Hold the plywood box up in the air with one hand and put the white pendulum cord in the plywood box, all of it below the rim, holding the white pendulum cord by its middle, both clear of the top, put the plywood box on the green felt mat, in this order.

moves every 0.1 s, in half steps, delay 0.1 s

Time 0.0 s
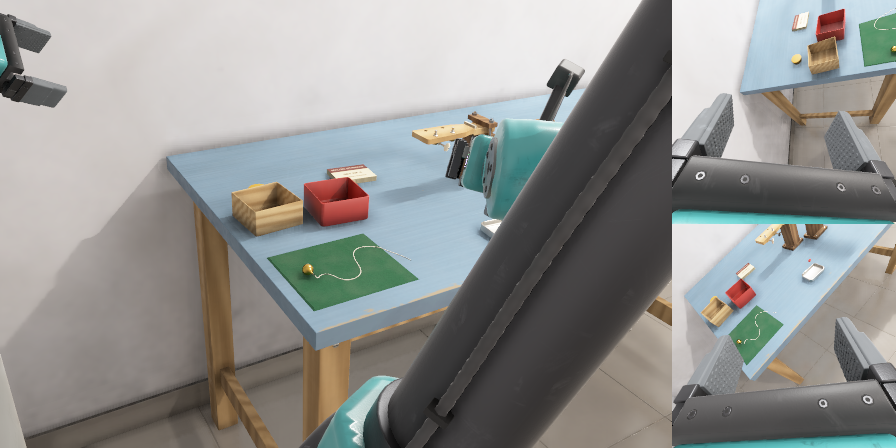C528 R550567412513538592597517480094 L402559474561544566540555427094

hold
L505504505498502499500
L512512516493504497491
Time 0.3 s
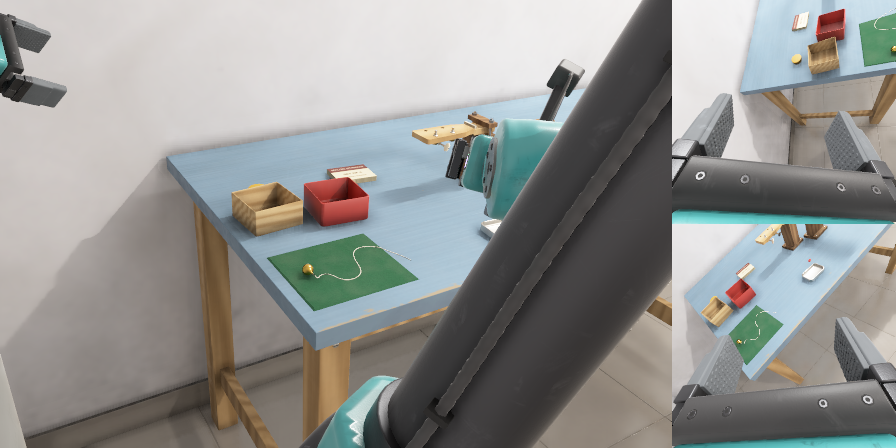C528 R550567412513538592597517480094 L403559474561544565540554426094

L526526531483506498500
L540540546475508498491
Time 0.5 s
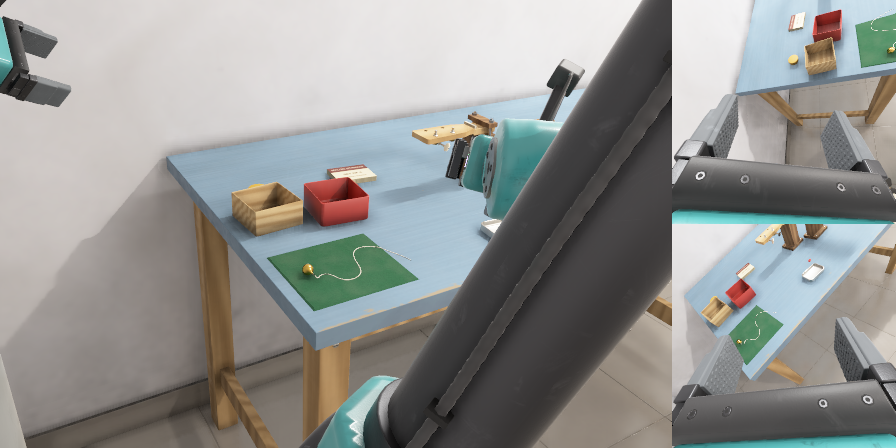C528 R550567412513538592596517480094 L405562477563547561539549422085

L553552559469508497500
L563560565463508498492
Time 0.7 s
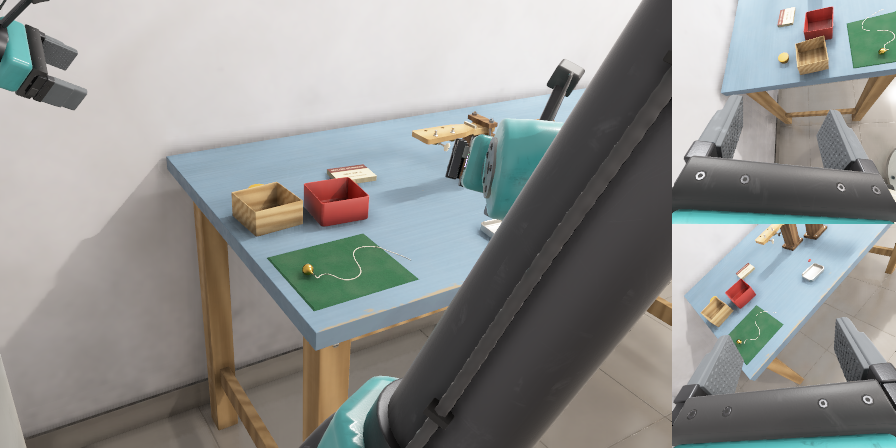C528 R550567412513538592596517480094 L409566482565552555537542417076

L565564567462506503500
L564564563464504506493
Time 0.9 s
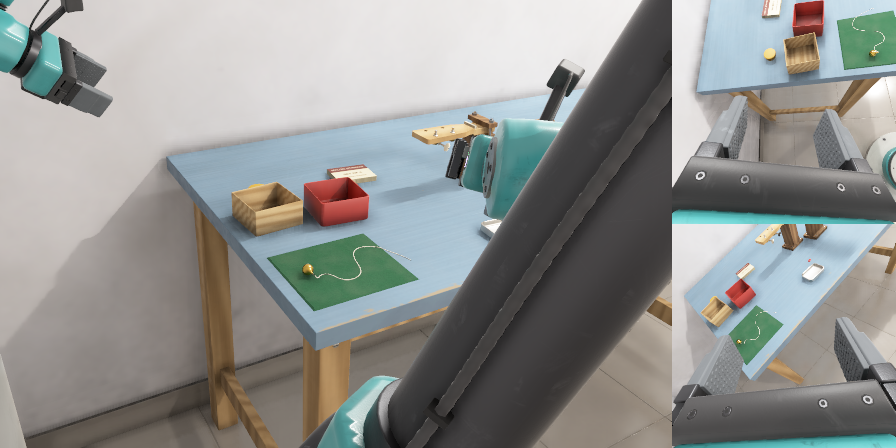C528 R550567412513538592596517480094 L418574491567561542533526409069

L563562559467500510500
L564562555468496514492
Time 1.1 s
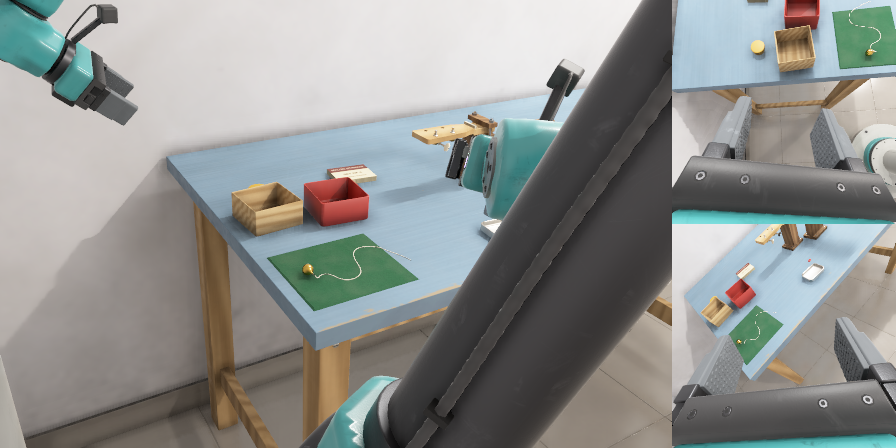C528 R550567412513538592596517480094 L423579496565567536532518407062

L566562554471494515500
L566560552473492517493
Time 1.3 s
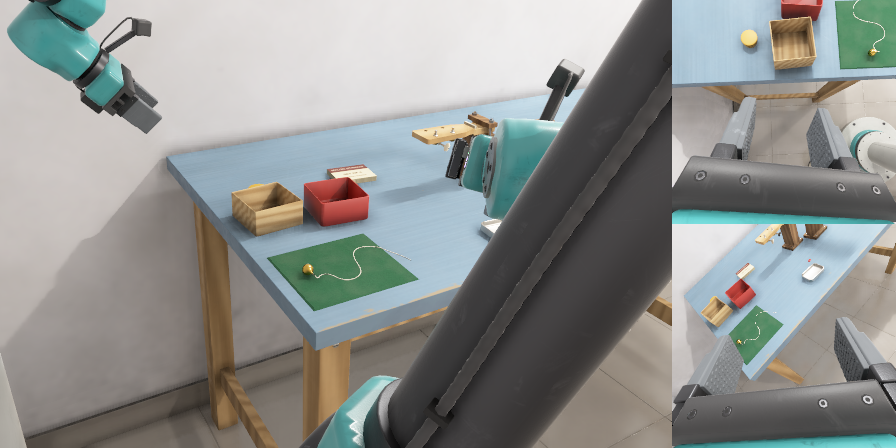C528 R550567412513538592596517480094 L430586502561574528532509406054

L568560552474488520500
L567558548478486522492
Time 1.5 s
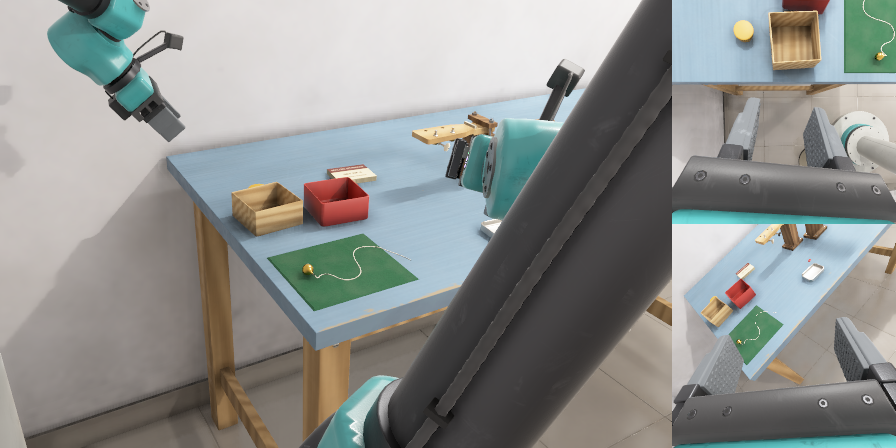C528 R550567412513538592596517480094 L439594509553583520536500407047

L571560547483484523500
L573558547486482526495
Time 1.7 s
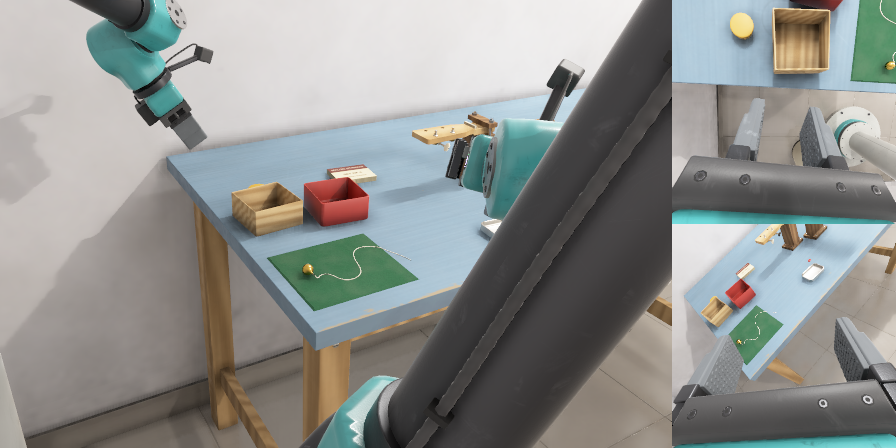C528 R550567412513538592596517480094 L445599513546587518540497408039

L569556541489482525500
L564558534493482522500
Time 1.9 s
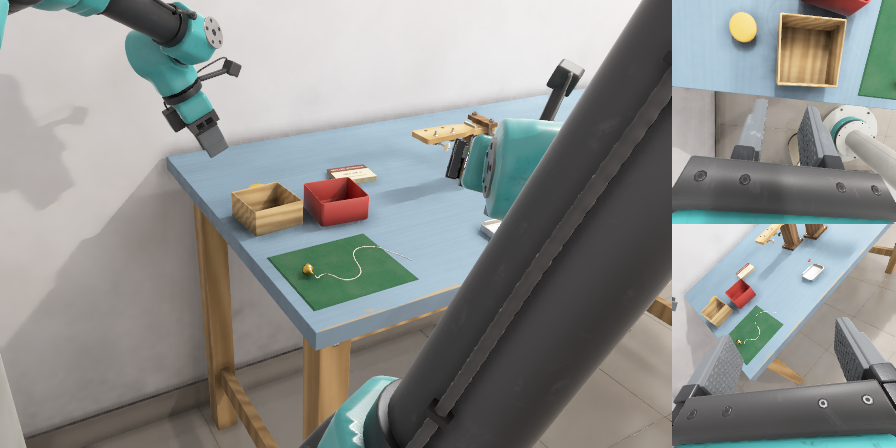C528 R550567412513538592596517480094 L454607519534593515548497412034

L547556524497484515500
L528550514500490508500
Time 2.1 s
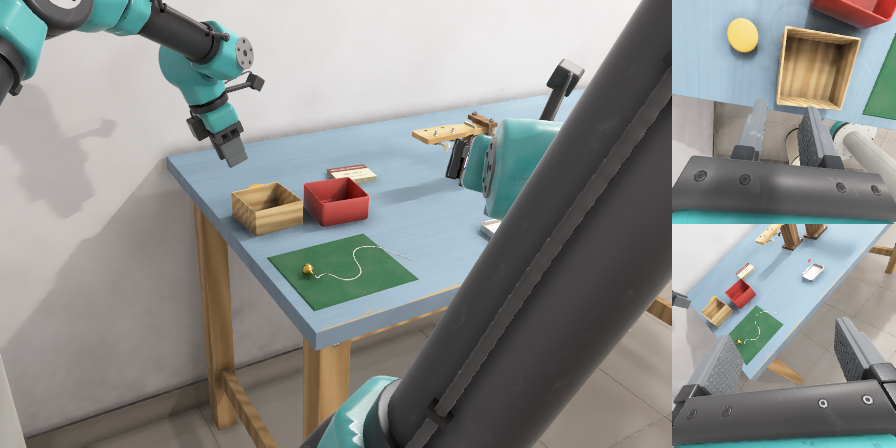C528 R550567412513538592596517480094 L460614522527595516553499415034

L514536507501496504500
L507522503500498502500
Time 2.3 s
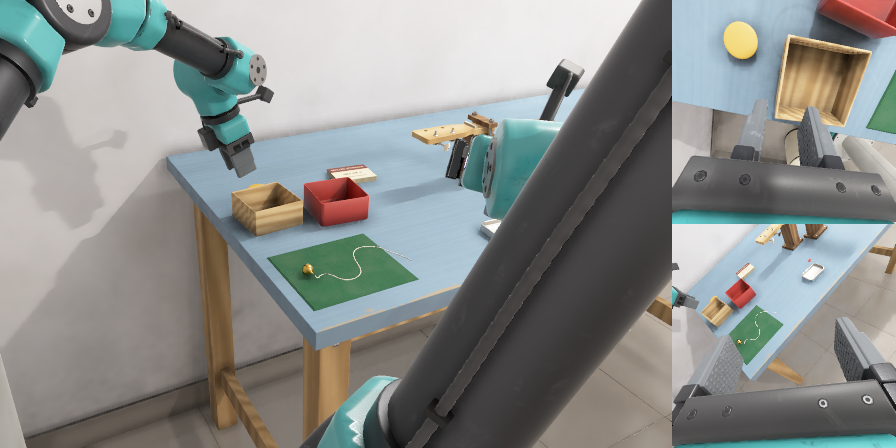C528 R550567412513538592596517480094 L462618522525596516555500416034

L500512500
hold
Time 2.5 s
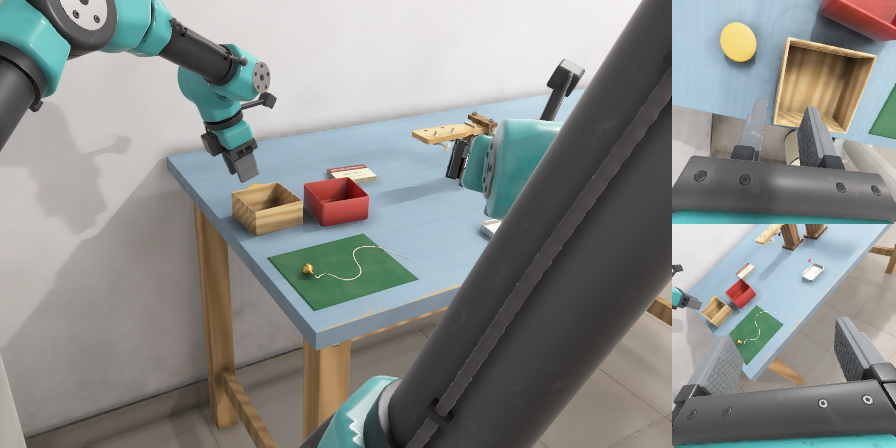C528 R550567412513538592596517480094 L462619523524596516555500417034

hold
hold
R500502502 L500502502
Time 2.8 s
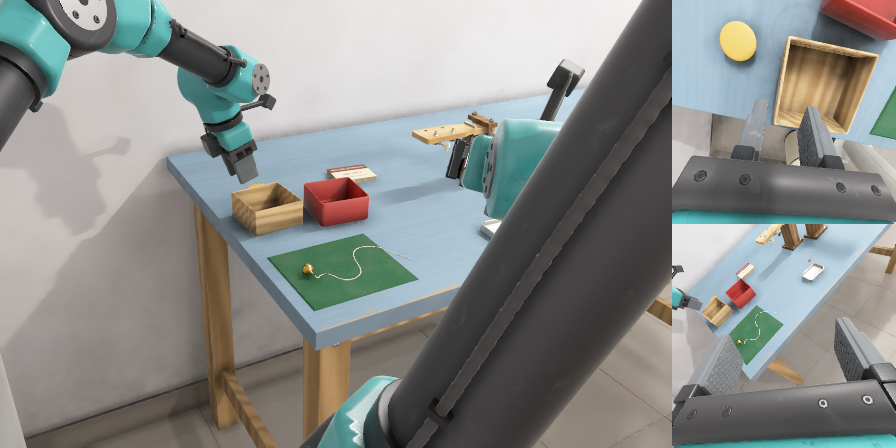C528 R550567412513538592596517480094 L462619522525596516555500417034

R501508512496498499500 L501512506
R504516526490496500491 L502526508500500500495
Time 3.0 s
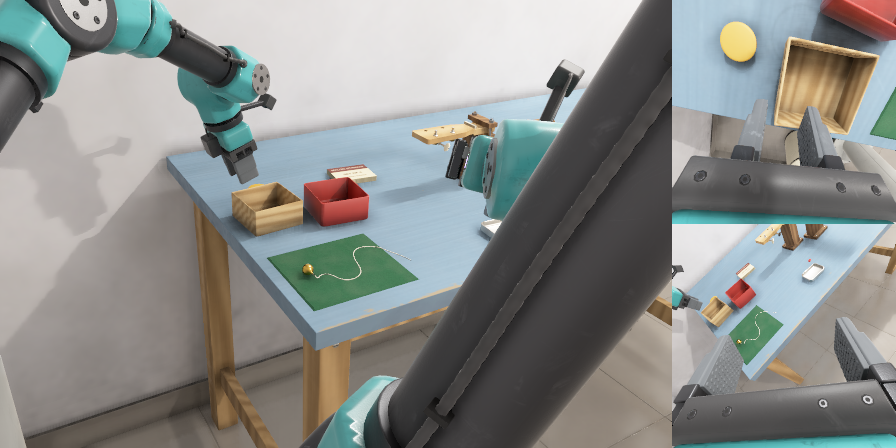C528 R550568413512539591597516480094 L462620523525596516555500417034

R506530550482492500500 L502540510
R506544570475490498482 L507546513500502500488
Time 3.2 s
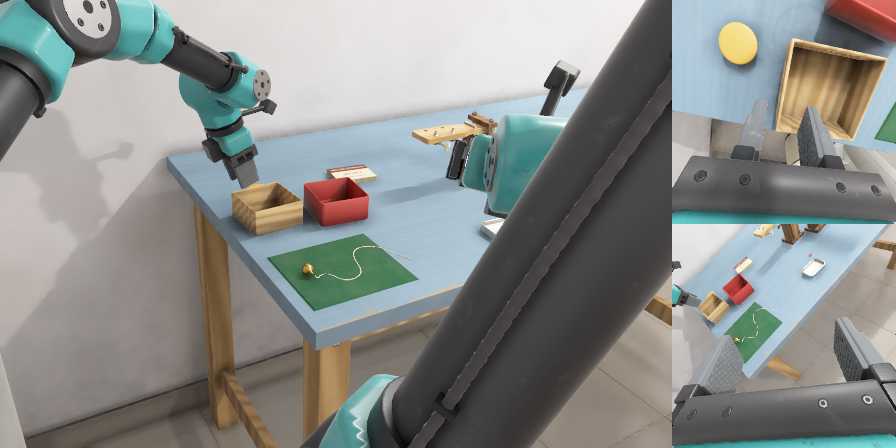C528 R551570418510545589597515482085 L462624524524596516555500417029

R506558587469488497500 L509546512
R502562594465486498490 L508540508
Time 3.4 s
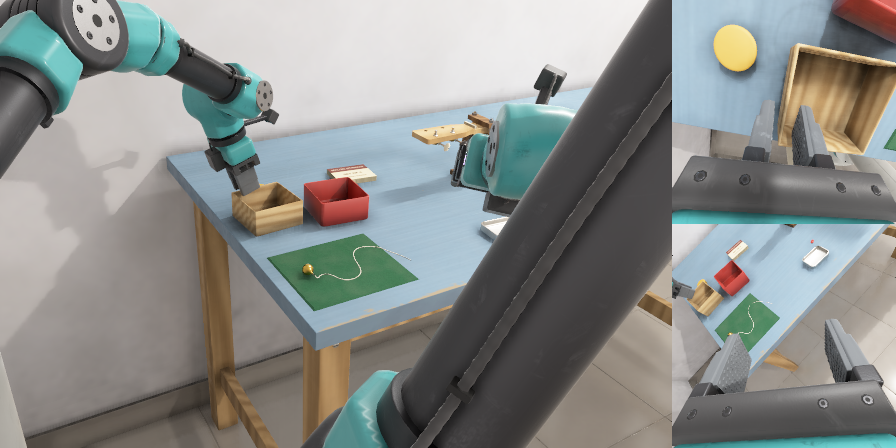C528 R552577428506555583598512484075 L463629525525596516555500416022

R494566596462484497500 L505528505
R488564587464486496491 L504516501500500500478
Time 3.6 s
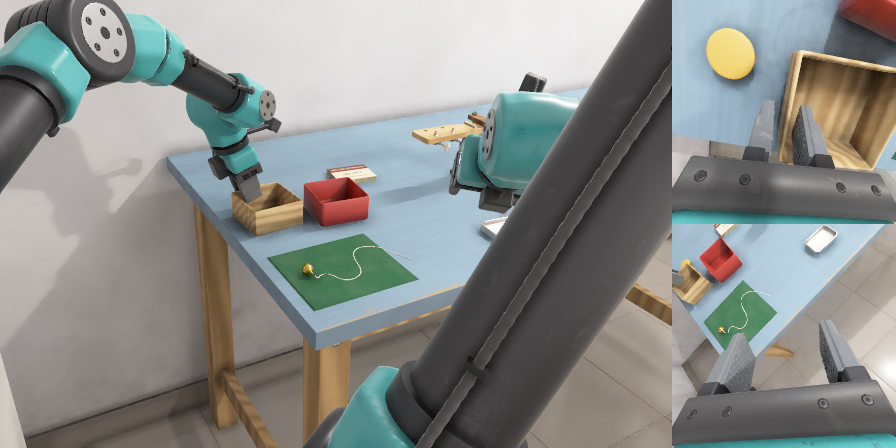C528 R552582436503564577599510488066 L464632526525596516555500416022

R483554570470488497500
R486542553476492495500
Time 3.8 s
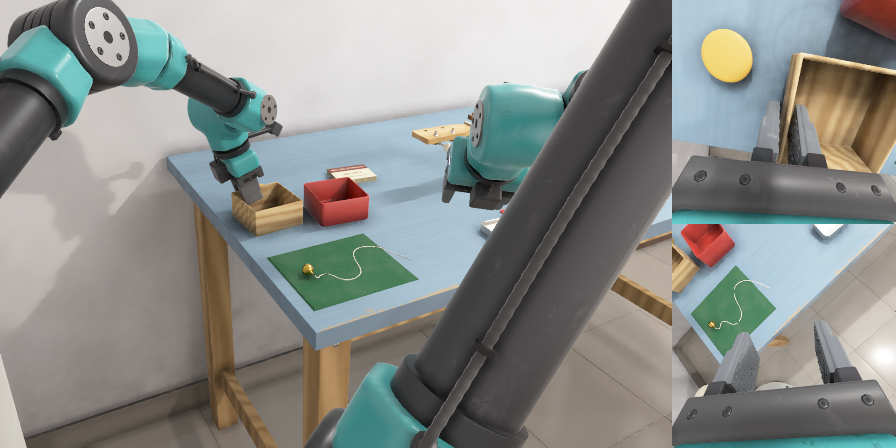C528 R550590447499575566599507493057 L464634526525596516555500416004

R486536544481492496500
R481540550479492497491 L500496500
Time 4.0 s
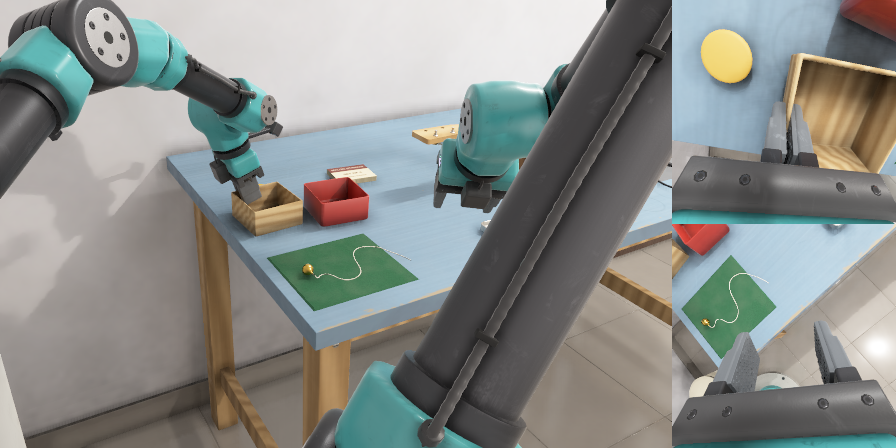C528 R548593451499579562600505494057 L464634526525596516555500416002

R469552561472490494500 L500488500
R456564568466486494490 L498478499
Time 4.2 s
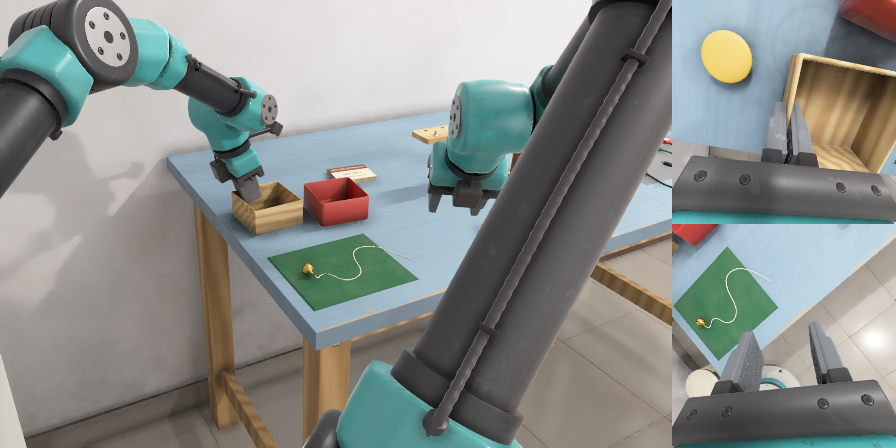C528 R545600458498586552600503499048 L464632526525596516555500416002

R448566568464484494500 L497462495498502499500
R440564561464484494491 L497452486497506495500
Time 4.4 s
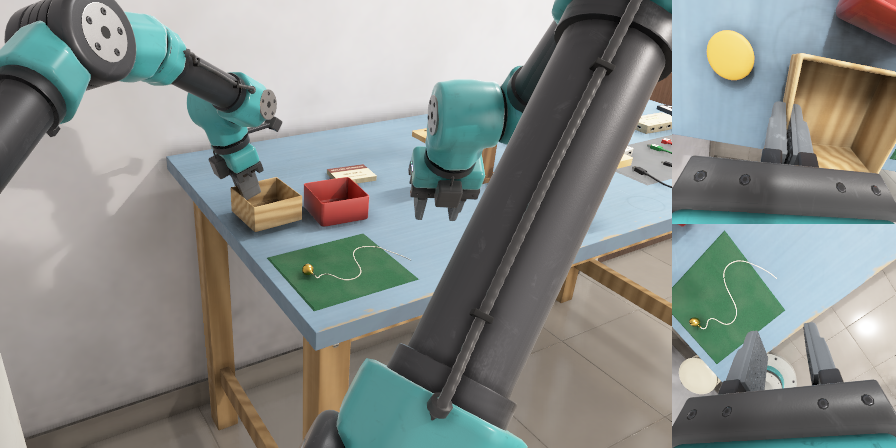C528 R539607466497592539600501504039 L464629525525596515554500416002

R431564555466484494500 L494450473493510489500
R426564550466484494491 L488452460490516484500
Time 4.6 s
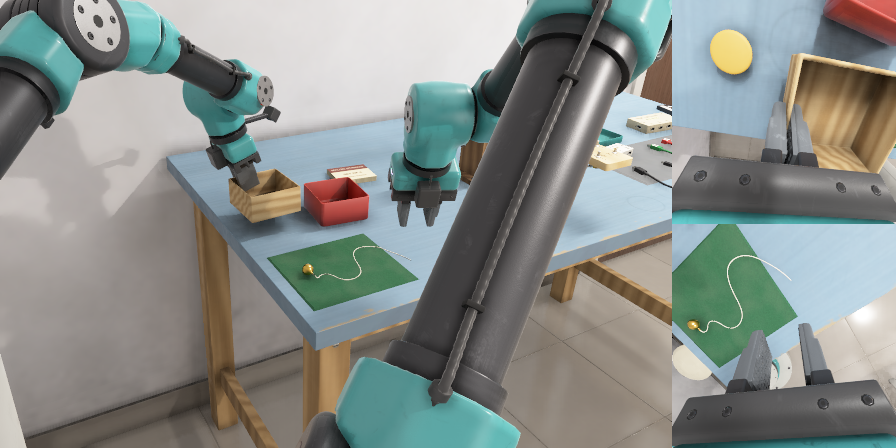C528 R534612471497596529600501509030 L464625524527595514552497415002

R425562540466484494500 L486458448489522478500
R433560530470486495496 L487466444488522476500
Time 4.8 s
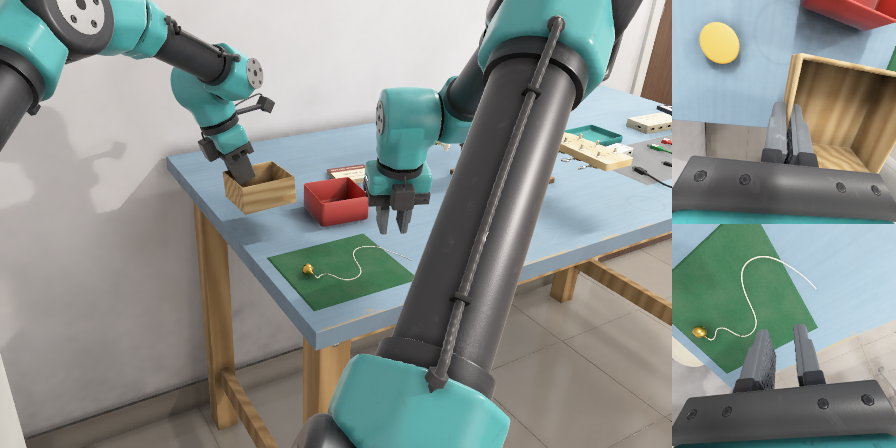C528 R524621477498599513599500517022 L462619517537593507544489411002

R445562521478490495500 L488468447489522478500
R462556513485494497500 L490476457490518482500
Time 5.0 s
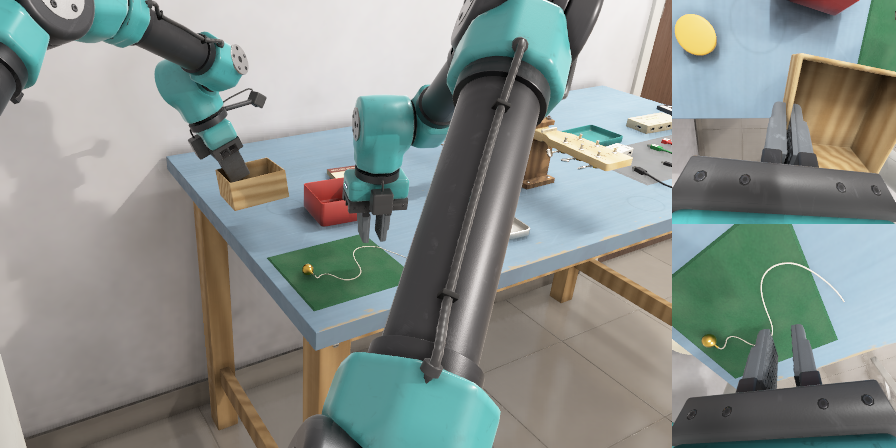C528 R517628480499600503598500521018 L460615511545590500535482408002

R481542507494496499500 L494484473491512488500
R495526503498498500500 L496492484494506493500
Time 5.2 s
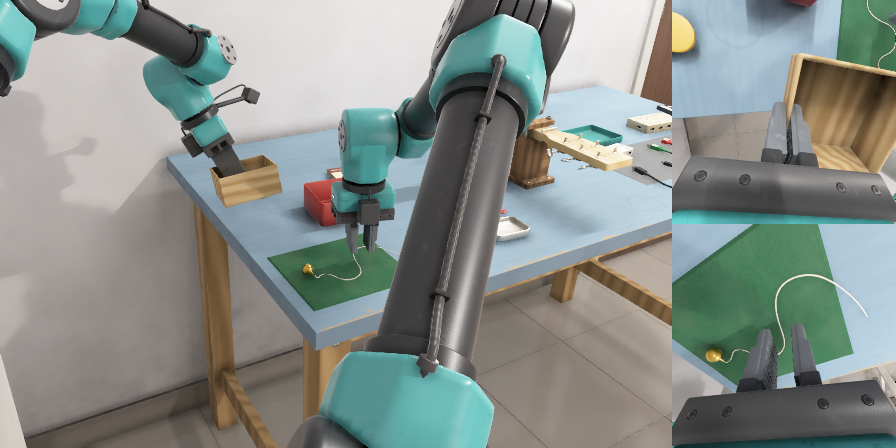C528 R515632480500600500597500522018 L460613508549587495530478407002

R500514500
hold
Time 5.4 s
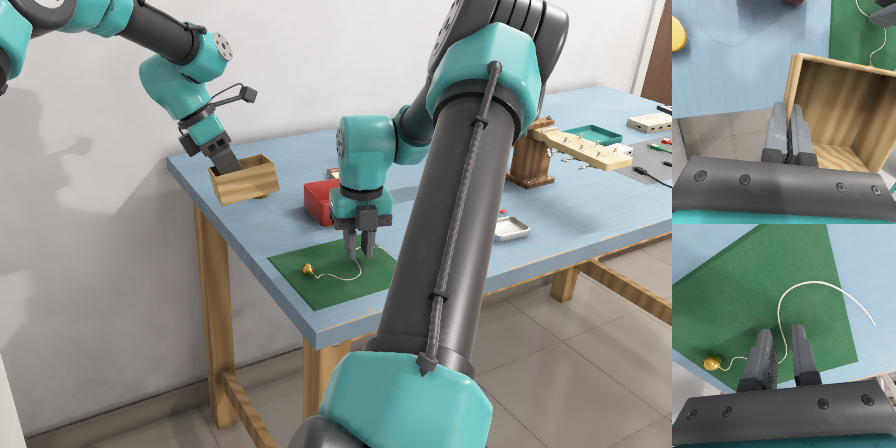C528 R515634481500600500597501523018 L460613507550587494529477407002

hold
hold
R500500502
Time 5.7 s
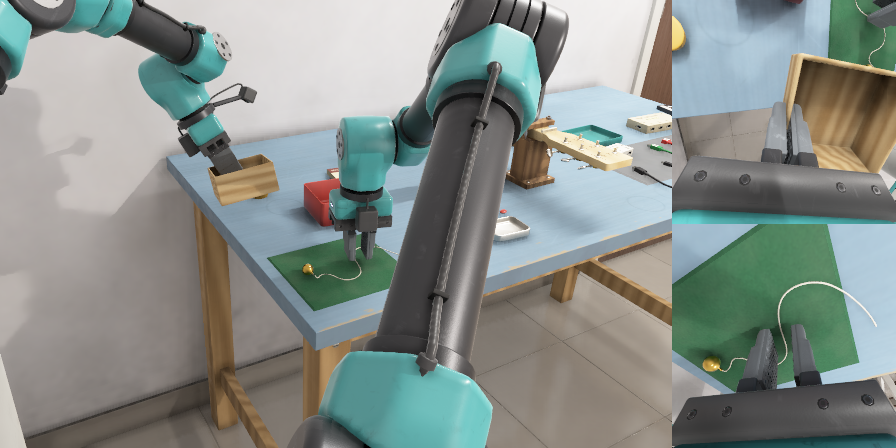C528 R515634480500600500597501522018 L460613507550587493529477407002

R499504504
R499508506500500498500
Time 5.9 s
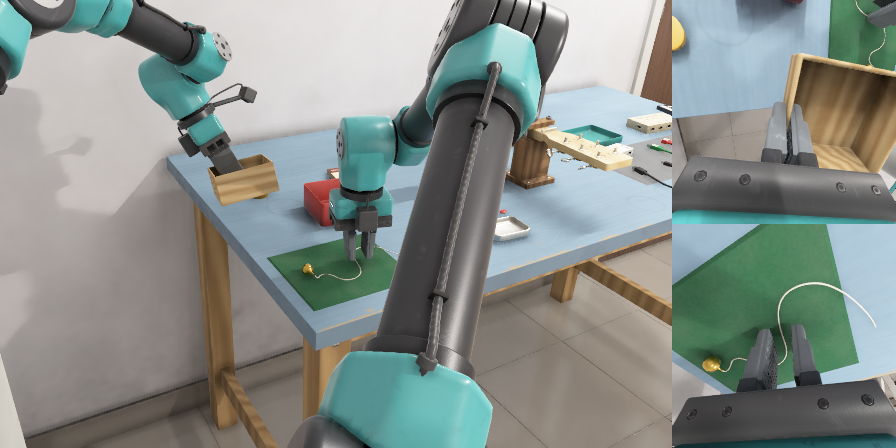C528 R515634481500600500597500522018 L460613507550587494529477407002

R499510506
R497510505
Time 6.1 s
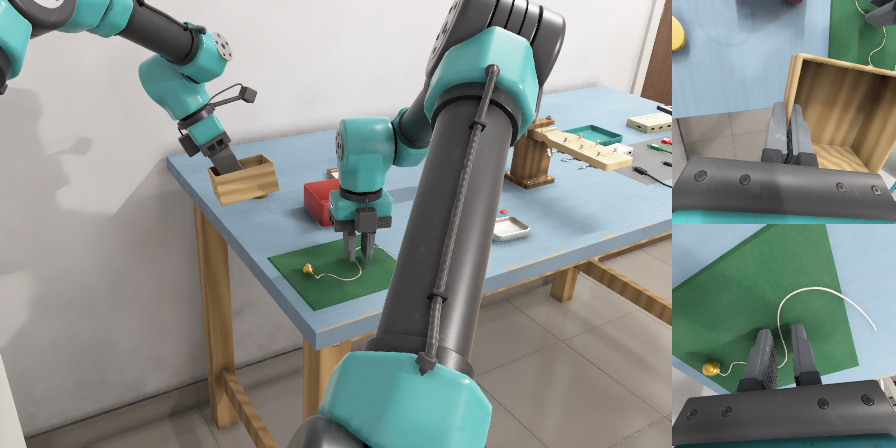C528 R515636482500600500597500522018 L460613507550587494529477407002

R499510504502500500500
R499510502
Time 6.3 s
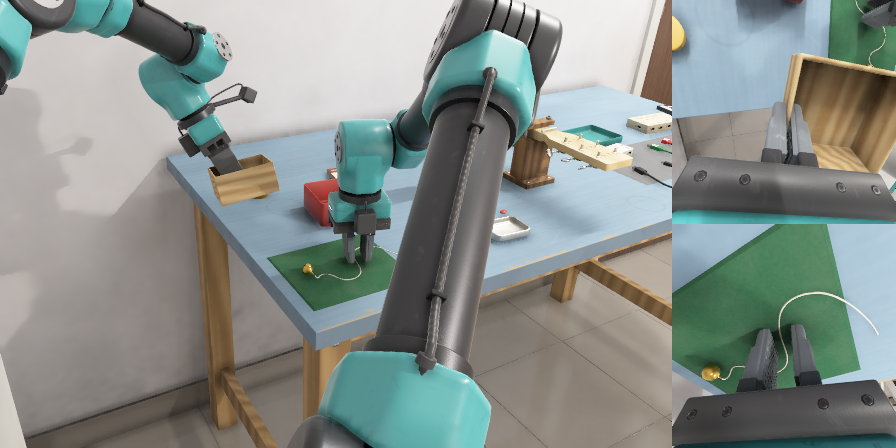C528 R515637482500600500597500522018 L460613507550587494529477407002

R500512500
R500512500
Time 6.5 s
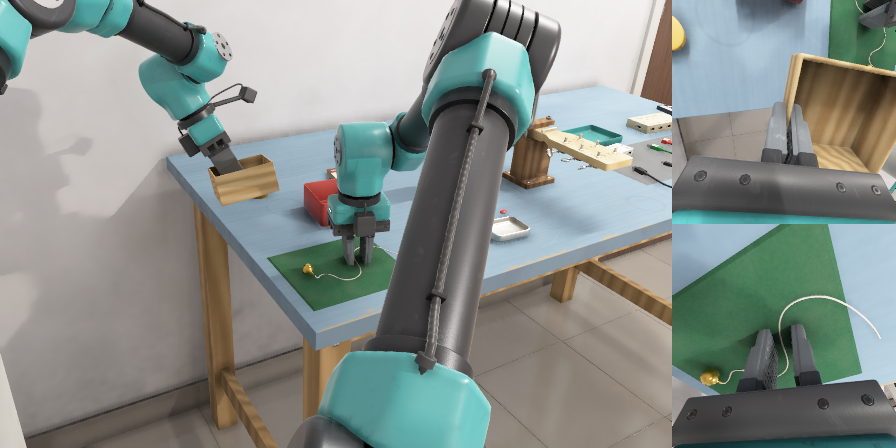C528 R514638482501600500597499522018 L460613507550587494529477407002

R500500500
hold
hold
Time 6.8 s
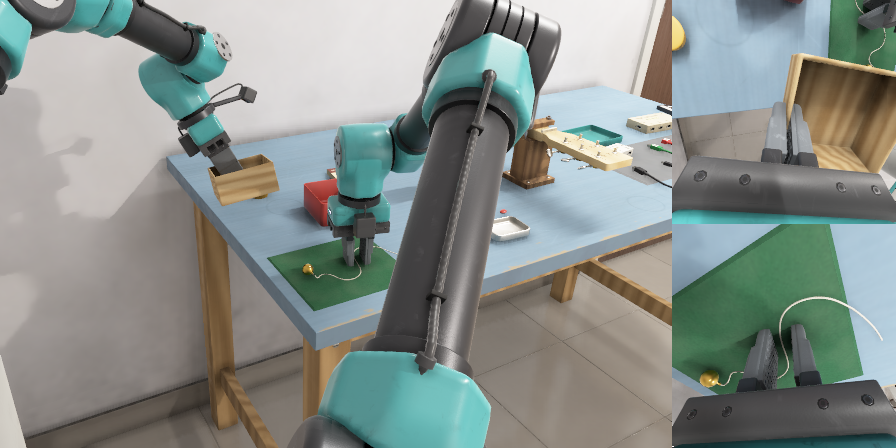C528 R514638482500600500597500522018 L460613507550587494529477407002

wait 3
R500502500500500500495
R500502500500500500482
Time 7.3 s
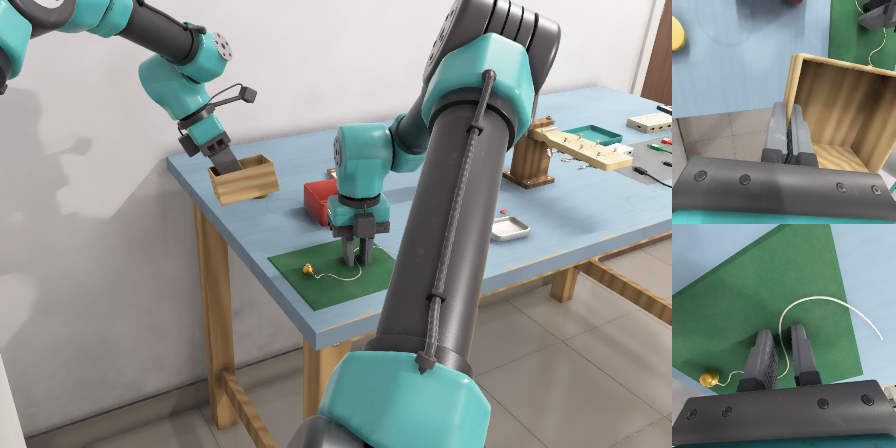C528 R514638482500600500597499522018 L460613507550587494529477407002

hold
R502502501
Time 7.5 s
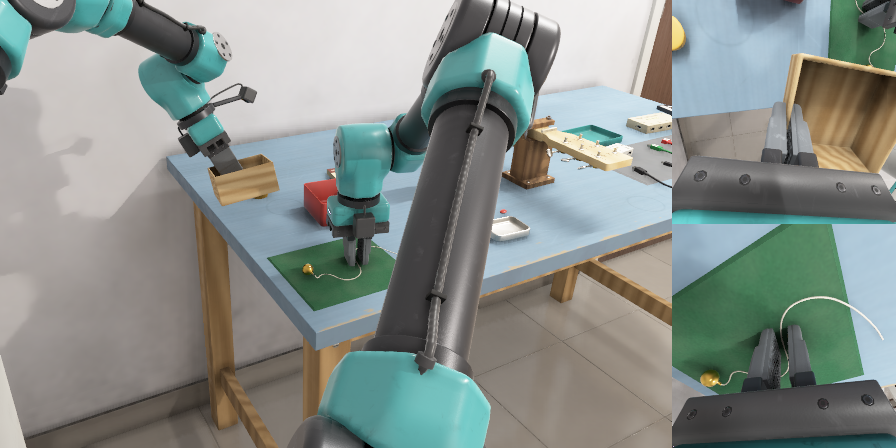C528 R514638482500600500597500523007 L459613507550587494529477407002

hold
hold
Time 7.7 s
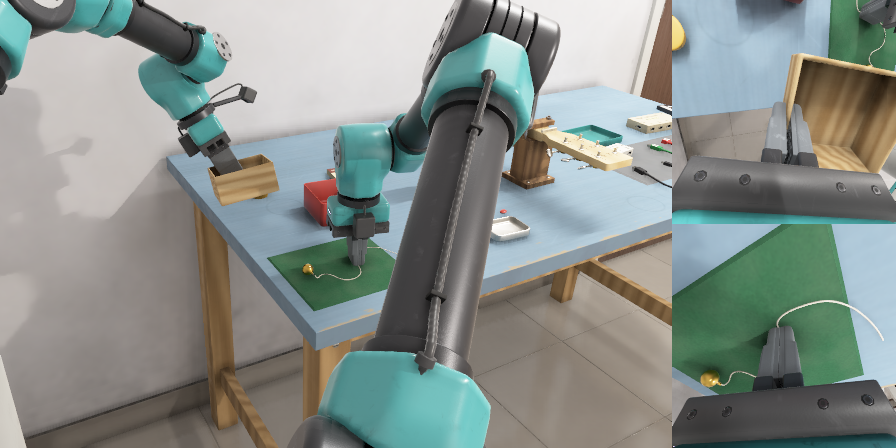C528 R514638482500600500597500523000 L460613507550587494529477407002

hold
R500496500
R496490499
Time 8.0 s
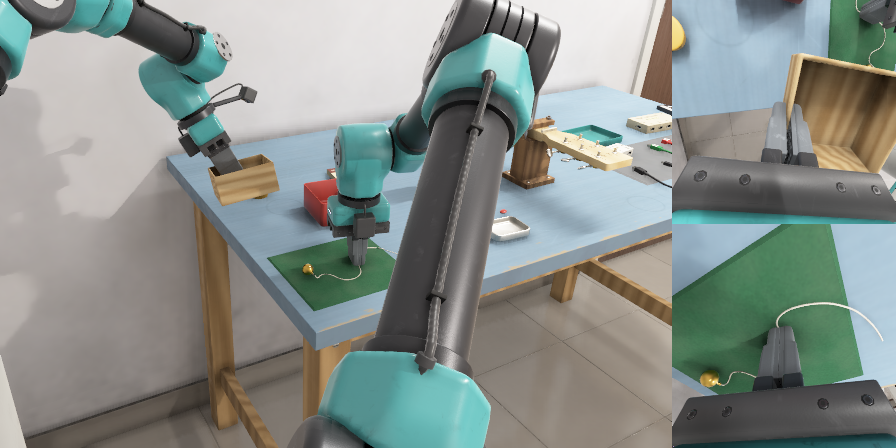C528 R514638482500600500597500523000 L460613507550587494529477407002

R485474495500500502500
R473460492502500501500
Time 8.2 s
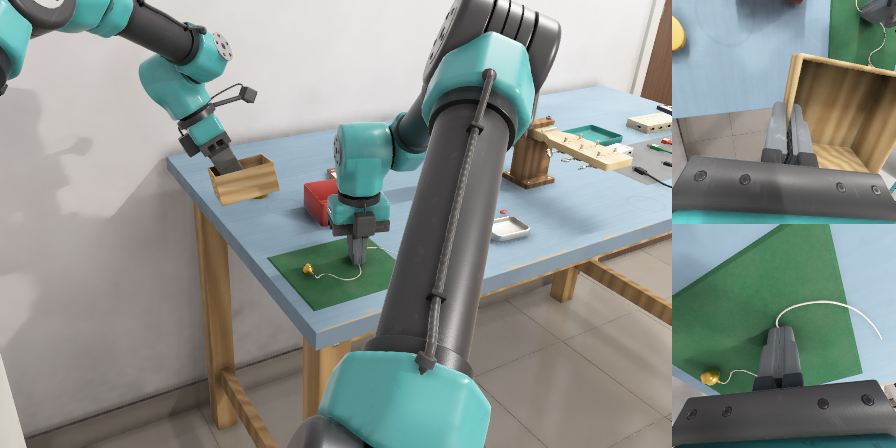C528 R514636482500600500597500523000 L460613507550587493529477407002

R460448487509500502500
R447440484513500503500
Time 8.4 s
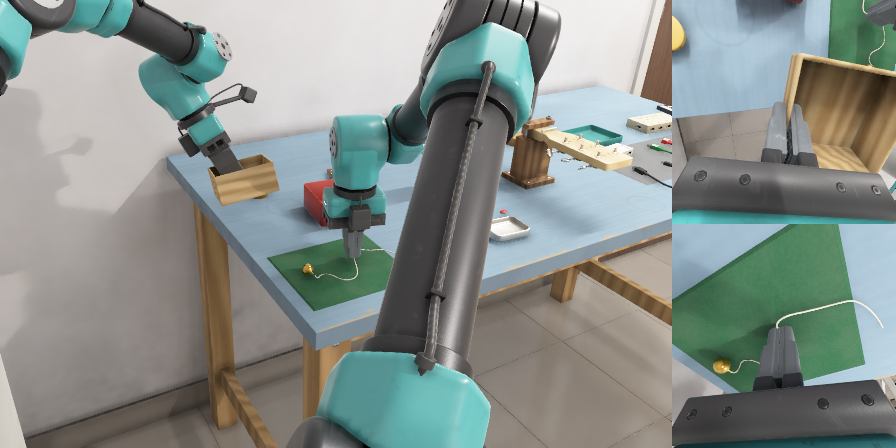C528 R511633481500600501597500523000 L460613507550587493529477407002

R438434482515500505500
R434434481515500505500
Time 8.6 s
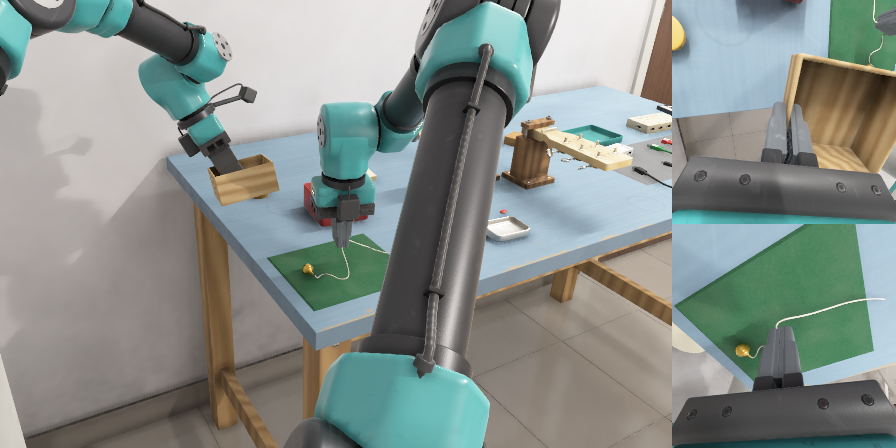C528 R506626479499600506597500523000 L460613507550587493529477407002

R440436481515500505500
R451442485517498504500
